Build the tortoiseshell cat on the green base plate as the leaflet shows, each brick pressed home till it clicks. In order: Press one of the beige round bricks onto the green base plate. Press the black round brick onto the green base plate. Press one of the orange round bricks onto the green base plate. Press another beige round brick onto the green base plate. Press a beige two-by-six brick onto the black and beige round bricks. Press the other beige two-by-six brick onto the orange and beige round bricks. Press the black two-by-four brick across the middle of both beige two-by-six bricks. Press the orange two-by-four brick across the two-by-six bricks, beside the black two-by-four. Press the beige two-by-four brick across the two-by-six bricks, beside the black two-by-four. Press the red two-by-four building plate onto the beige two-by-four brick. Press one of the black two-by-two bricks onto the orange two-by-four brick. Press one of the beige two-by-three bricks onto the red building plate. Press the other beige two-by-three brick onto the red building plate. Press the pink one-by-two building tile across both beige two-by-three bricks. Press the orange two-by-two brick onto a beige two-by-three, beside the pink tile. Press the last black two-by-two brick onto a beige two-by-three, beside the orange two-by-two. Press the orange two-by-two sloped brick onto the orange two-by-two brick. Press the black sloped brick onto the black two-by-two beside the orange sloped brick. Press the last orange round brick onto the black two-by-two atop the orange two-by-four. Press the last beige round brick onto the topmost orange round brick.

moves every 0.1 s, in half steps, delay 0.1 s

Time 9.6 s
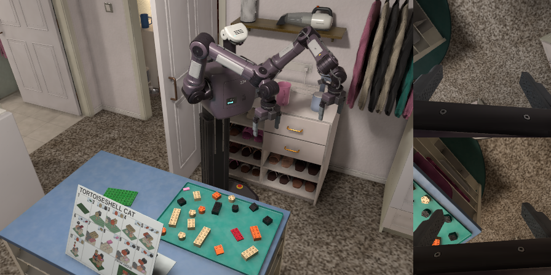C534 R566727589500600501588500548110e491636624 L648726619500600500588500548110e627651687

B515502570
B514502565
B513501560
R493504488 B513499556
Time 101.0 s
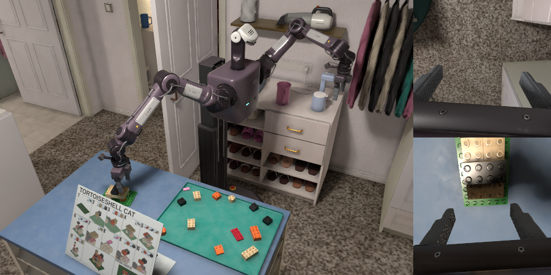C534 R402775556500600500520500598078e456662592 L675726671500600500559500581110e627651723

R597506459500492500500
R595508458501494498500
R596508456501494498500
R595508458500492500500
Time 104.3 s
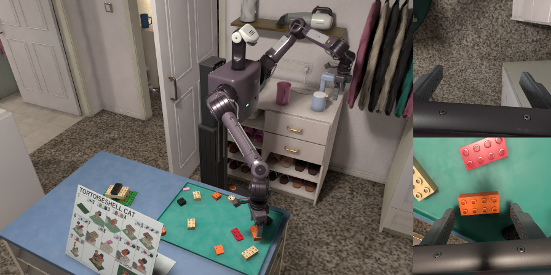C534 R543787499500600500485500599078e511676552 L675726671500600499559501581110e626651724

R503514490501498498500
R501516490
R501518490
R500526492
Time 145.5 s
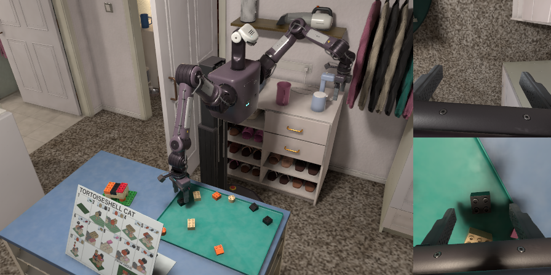C534 R462786548500600500441500581075e478652579 L675726671500600500559500581110e626651723

hold
R501504496500500500470
R499506496
R499510496
R500512494
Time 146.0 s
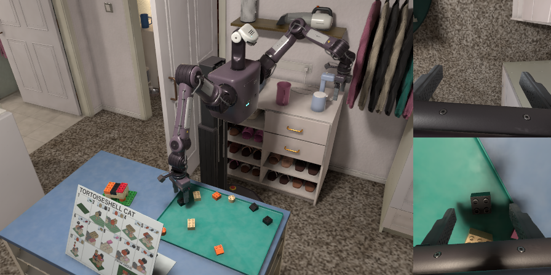C534 R462787548500600500441500581075e478652579 L675726671500600499559501581110e626651723

R502512494
R501512496
R501510496
R501510496
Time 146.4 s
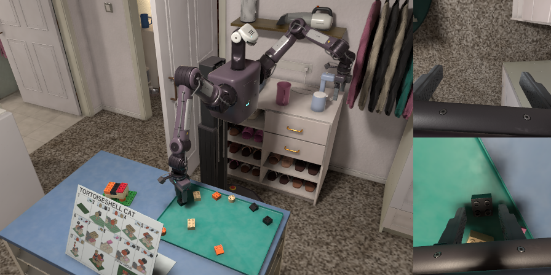C534 R462788548500600500441500581045e477653578 L675726671500600500559500581110e626651723

R501512496
R499522496
R499532496
R499530498
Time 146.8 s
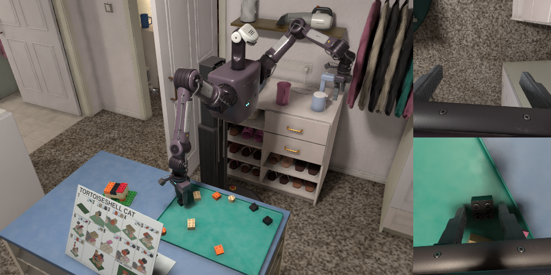C534 R463792548500600500441500581045e476656576 L675726671500600499559501581110e626651723

R499520498
R501510496
hold
hold
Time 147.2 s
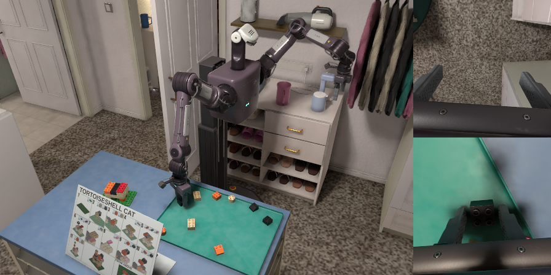C534 R463795548500600500441500581045e475658575 L675726671500600500559500581110e626651723

hold
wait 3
R499506496
hold
hold
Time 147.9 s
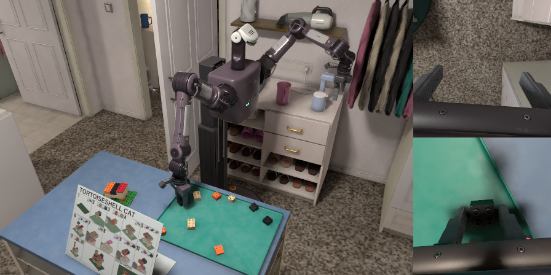C534 R463795548500600500441500581045e475658574 L675726671500600499559501581110e626651723

hold
R501504496502498499460
R501504496502498499460
R499504496500500500460
hold
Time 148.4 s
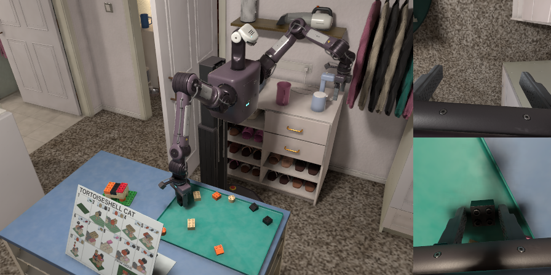C534 R463795547501600500441500581045e475658574 L675726671500600500559500581110e626651723

hold
R501502498500500500469
hold
hold
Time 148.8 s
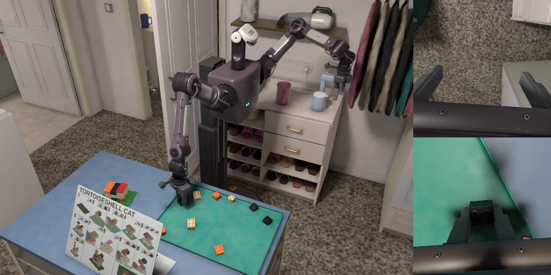C534 R463795548501600500441500581030e475658574 L675726671500600500559500581110e626651723

R495498496
R488486499500504500500
R470476502500510500500
R448470506502514501500
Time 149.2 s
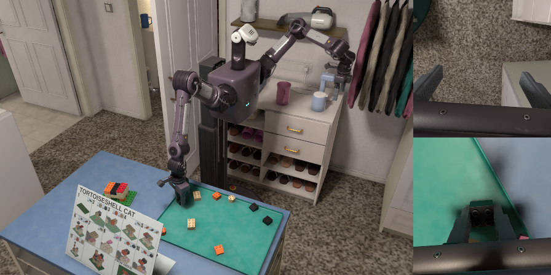C534 R459791548501600500444501583030e475655577 L675726671500600500559500581110e626651723

R426470510502518501500
R411472512500522500500
R404476514500526500500
R402478514500528500500
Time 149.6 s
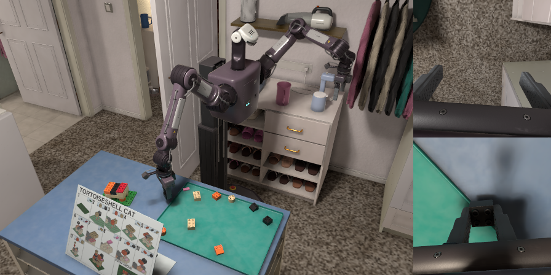C534 R444785551501600500456500590030e474654580 L675726671500600499559501581110e626651723

R402478514501528502500
R402478514501530502500
R402478516502530501500
R402478516500530500500
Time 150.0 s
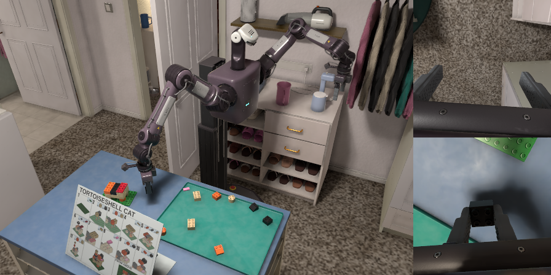C534 R422779555500600500478500597030e468655584 L675726671500600499559501581110e626651723

R402478516500530500500
R402478516502530501500
R402478514501528502500
R405482512499526502500
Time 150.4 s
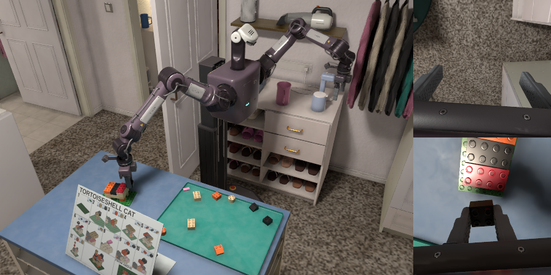C534 R400773559501600500501500600030e460660588 L675726671500600499559501581110e626651723

R411488512500522500500
R422498511502518501500
R437510509501516502500
R455522506499512502500
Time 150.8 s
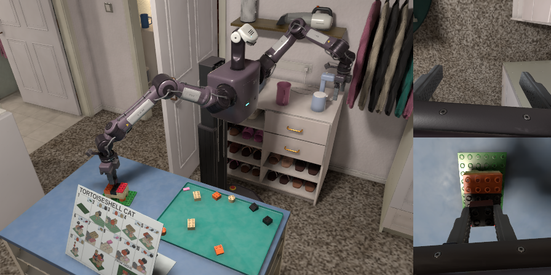C534 R380772563501600500518500598030e450671592 L675726671500600499559501581110e627651723

R472528503500508500500
R485526500
R492518498
R497510497
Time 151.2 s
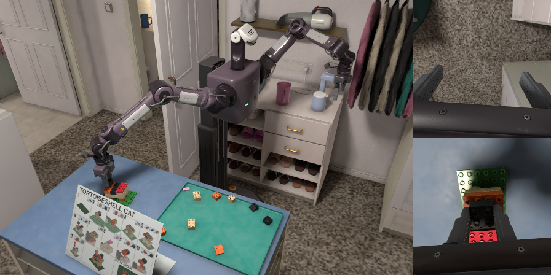C534 R376776564501600500522500598030e447676592 L675726671500600499559501581110e627651723

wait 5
R499502498
hold
hold
hold
R500508500500502500500
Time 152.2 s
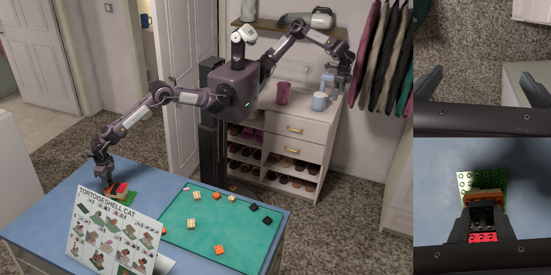C534 R376776564501600500522500598030e447676592 L675726671500600499559501581110e627651723

R501514502499504502500
R502514501
R501512498
R499512496
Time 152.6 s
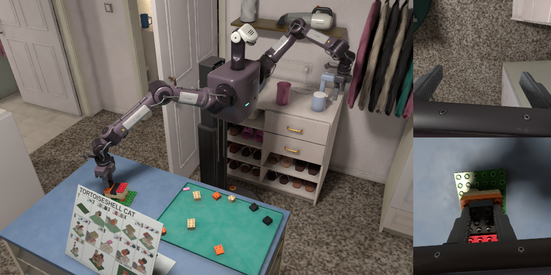C534 R376778565500600500523500597030e446677593 L675726671500600499559501581110e627651723

hold
R499506498
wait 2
R501510498
R501514498
R501518498
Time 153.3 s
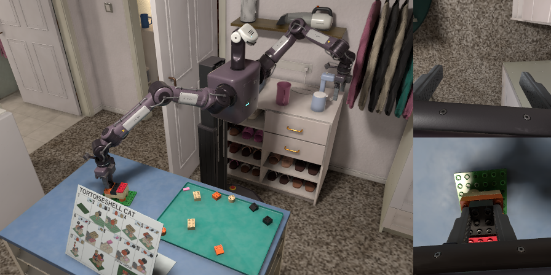C534 R376779565500600500523501597030e446677592 L675726671500600500559501581110e627651723

R501522498
R501522498502500499500
R501522498
hold
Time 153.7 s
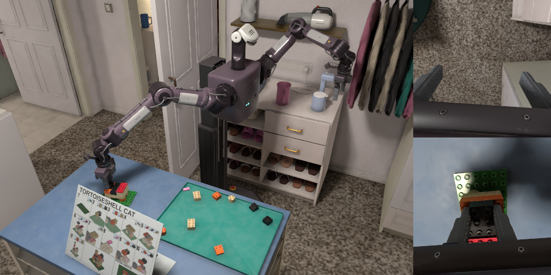C534 R376780565500600500523501597030e446679592 L675726671500600499559501581110e626651723

hold
R501514498
R501506498
R501504498
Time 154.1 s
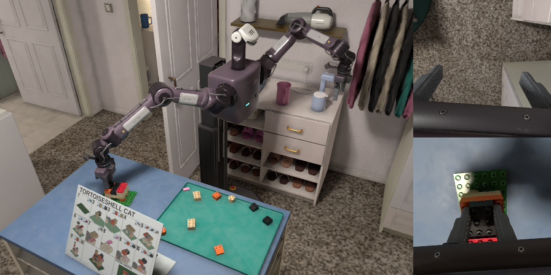C534 R376780565500600500523500597030e446679592 L675726671500600499559501581110e626651723

hold
hold
hold
hold
hold
